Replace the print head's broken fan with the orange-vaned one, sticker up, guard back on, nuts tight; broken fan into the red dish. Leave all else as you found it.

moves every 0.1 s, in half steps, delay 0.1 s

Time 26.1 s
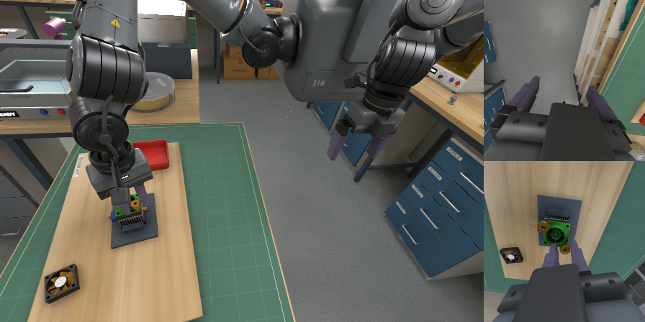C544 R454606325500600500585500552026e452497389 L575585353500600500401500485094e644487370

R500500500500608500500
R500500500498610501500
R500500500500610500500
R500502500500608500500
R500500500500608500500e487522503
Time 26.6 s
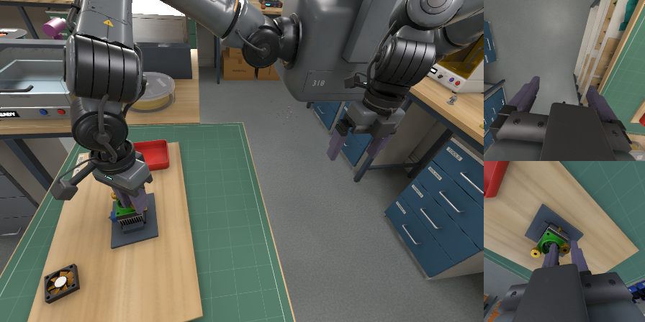C544 R454606325500600500587500452026e446505392 L575585353500600500401500485094e644487370

R500500500500610500500
R500500500500610500500
R500502500500608500500e494514499
R500500500500608500500e502500496
R500500500500610500500e500502500
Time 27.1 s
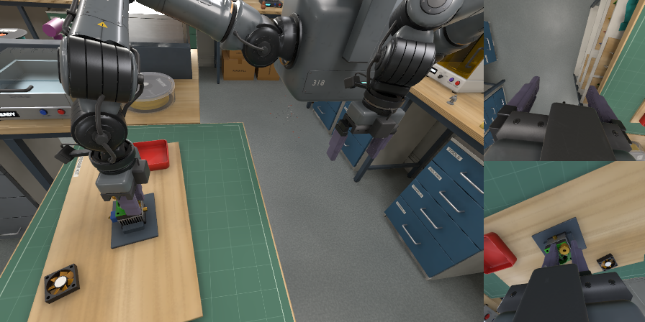C544 R454606325500600500502500400026e442511393 L575585353500600500401500485094e644487370

R500500500500610500500e502498499
R500500500502608499500
R500500500500608500500e502498499
R500500500500610500500e500498503
R498500501500610500500e500498500
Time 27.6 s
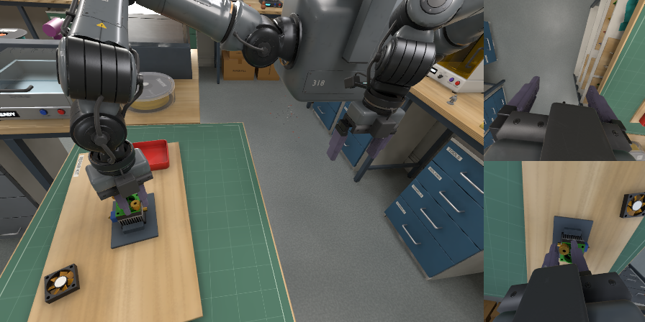C544 R454606324500600500415500447026e442511393 L575585353500600500401500485094e644487370

R500500500500608500500e500498500
R500500500500608500500e498502501
R500500500500602500500e501496502
R500500500500564500500
R500500500
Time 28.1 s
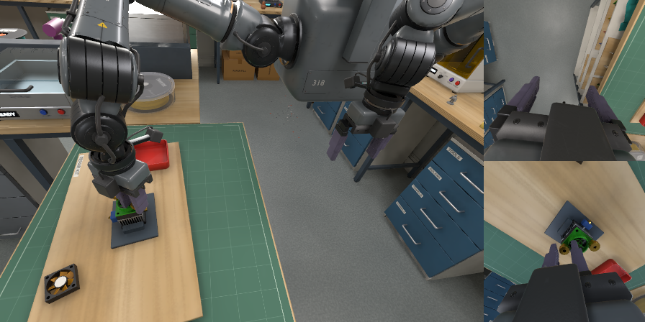C544 R454606325500600500411500545026e443511393 L575585353500600500401500485094e644487370

hold
hold
R500500500499500498473
hold
R500500500500500500500
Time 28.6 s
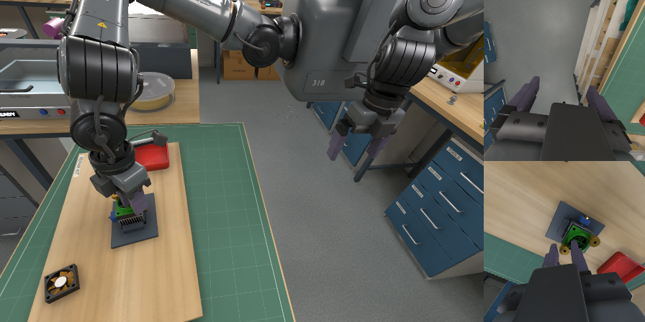C544 R454606324500600500416500554026e442511393 L575585353500600500401500485094e644487370

hold
hold
hold
R500500500500492500500
R500500500500454500500e509482498
R500500500500412500500
